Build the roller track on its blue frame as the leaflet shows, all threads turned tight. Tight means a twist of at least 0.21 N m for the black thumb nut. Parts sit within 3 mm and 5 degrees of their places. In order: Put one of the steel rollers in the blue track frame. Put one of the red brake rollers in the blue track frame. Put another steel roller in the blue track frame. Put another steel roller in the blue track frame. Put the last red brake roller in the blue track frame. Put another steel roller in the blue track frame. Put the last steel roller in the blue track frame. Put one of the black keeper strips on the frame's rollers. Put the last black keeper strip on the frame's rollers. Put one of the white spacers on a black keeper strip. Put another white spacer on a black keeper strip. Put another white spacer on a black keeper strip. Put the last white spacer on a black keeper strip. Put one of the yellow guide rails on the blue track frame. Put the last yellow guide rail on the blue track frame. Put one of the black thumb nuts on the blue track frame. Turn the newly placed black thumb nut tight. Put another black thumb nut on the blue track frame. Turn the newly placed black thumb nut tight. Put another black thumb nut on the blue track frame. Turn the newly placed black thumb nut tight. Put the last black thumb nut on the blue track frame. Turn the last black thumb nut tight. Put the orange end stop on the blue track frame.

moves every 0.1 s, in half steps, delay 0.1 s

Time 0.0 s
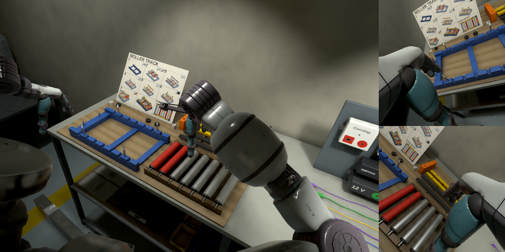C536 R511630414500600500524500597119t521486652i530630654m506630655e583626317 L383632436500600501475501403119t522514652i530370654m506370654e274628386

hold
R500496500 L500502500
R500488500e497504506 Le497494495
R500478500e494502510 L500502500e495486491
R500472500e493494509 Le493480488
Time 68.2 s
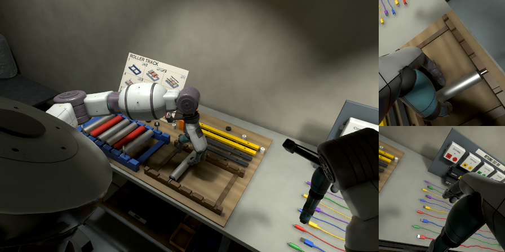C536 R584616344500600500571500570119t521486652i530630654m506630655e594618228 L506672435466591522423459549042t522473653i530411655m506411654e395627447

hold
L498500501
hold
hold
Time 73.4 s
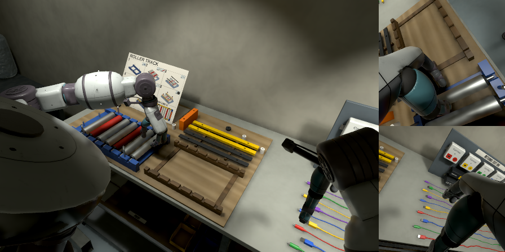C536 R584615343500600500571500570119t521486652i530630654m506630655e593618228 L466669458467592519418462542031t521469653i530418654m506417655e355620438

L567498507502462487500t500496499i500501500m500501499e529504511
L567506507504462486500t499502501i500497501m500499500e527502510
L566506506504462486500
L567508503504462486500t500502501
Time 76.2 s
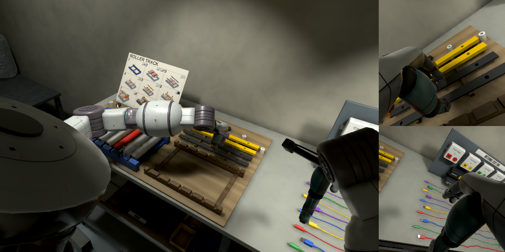C536 R584615344500600500571500570119t521486652i530630654m506630655e593618228 L543678462504600506447507415028t521467654i530418655m506418654e410640444

L499538498e494510497
L500532500t500497499i500501500m500501500e495506499
L500522500t500494499i500505500m500504500
L500514500t500494500
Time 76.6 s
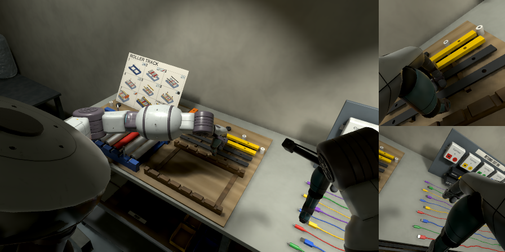C536 R584615344500600500571500570119t521486652i530630654m506630655e593618228 L542685462504600506446507416027t521465653i530418655m506418654e409642444

L500504500i500505500m500504500
Lt500502500i500502500m500504500
L500502500t500498499i500502499m501500500
Lt501491497i500506498m500502499
Lt502483495i499509497m500503498
Lt502482495i499510497m500504498
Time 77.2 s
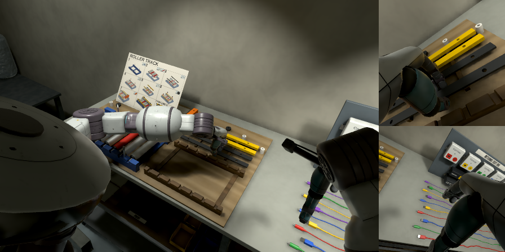C536 R584615344500600500571500570119t521486652i530630654m506630655e593618228 L542686462504600506446507416018t522462653i530423654m506422654e409642443

L500494500t501484496
L498484501
L494458506i500511497
L482438513
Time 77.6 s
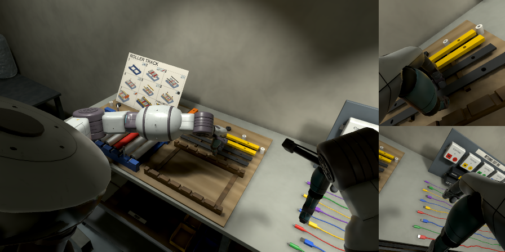C536 R584616344500600500571500570119t521486652i530630654m506630655e593618228 L542685462504600506446507416017t521460653i529423654m506422654e409642443

L455438533e458466511
L428456551e429468509
L413470565499498498500e415472506
L411478566e412476500
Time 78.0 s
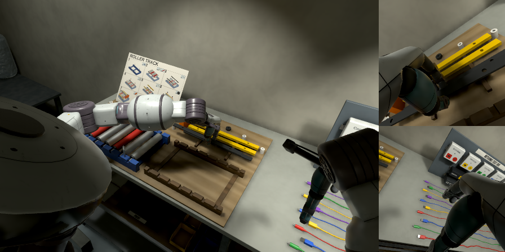C536 R584616343500600500571500570119t521486652i530630654m506630655e593618228 L532674470504600506446508416017t521460653i530423654m506422654e401636445

L411480566e415476497
L413478565e418476495
L411480566e422474493
L411482566
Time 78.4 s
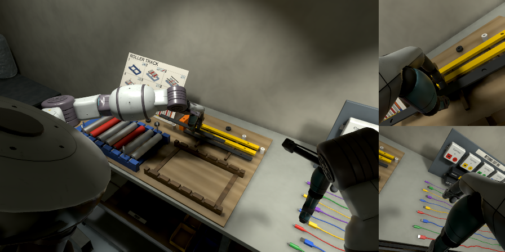C536 R584616344500600500571500570119t521486652i530630654m506630655e593618228 L514670483505600506447508415017t521460653i530423654m506422654e384631445

L412478568
L411480566
L409480562500498500500
L407478559e431472480
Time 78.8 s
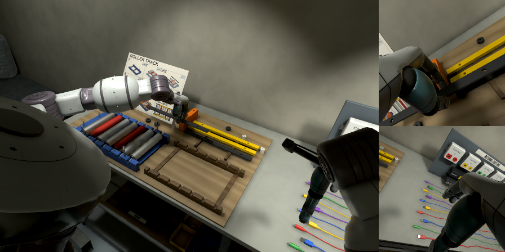C536 R584615344500600500571500570119t521486652i530630654m506630655e593618228 L496666497505600506447508415017t521460653i530423654m506422654e369627442

L402478546e430466479
L396478533e421464472
L391482513
L390480495
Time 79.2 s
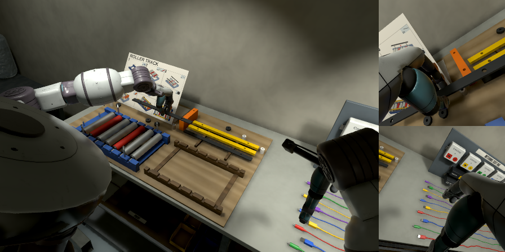C536 R584616344500600500571500570119t521486652i530630654m506630655e593618228 L475662506505600506448508415017t521460653i530423654m506422654e354621438

L392482478
L398484472
L419500476498498501500
L444516484498498501500
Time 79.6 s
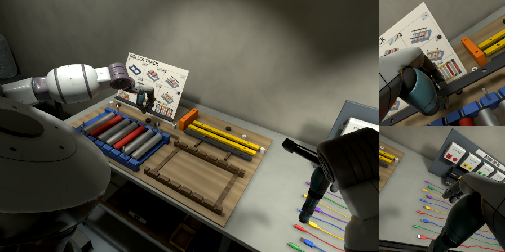C536 R584615344500600500571500570119t521486652i530630654m506630655e593618228 L454658502505600507448508415017t521460653i530423654m506422654e334613427

L473520493
L492508498
hold
hold
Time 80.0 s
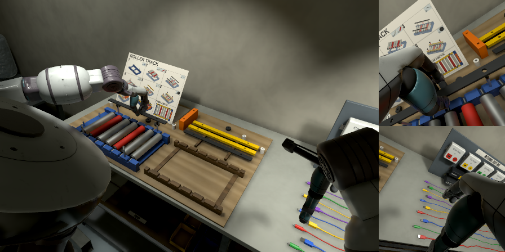C536 R584616344500600500571500570119t521486652i530630654m506630655e593618228 L449661500504600506448508415017t521460653i530423654m506422654e328609423

L501506502501500502500
L503512501502500503500
L503520501
L500518500
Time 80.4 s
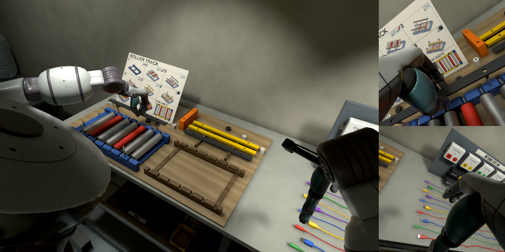C536 R584615344500600500571500570119t521486652i530630654m506630655e593618228 L449662500503600507448508415017t521460653i530423654m506422654e329610423

L500512500
hold
L500500500
hold
L500502500
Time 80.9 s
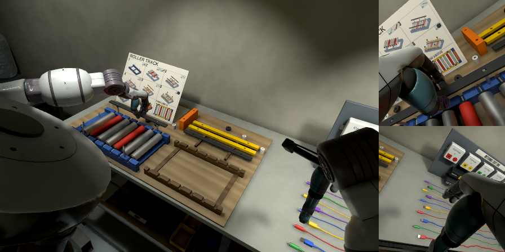C536 R584615344500600500571500570119t521486652i530630654m506630655e593618228 L449665500503600507448507415017t521460653i530423654m506422654e329610423

L500516500
L500530500
L498540501
L498540501
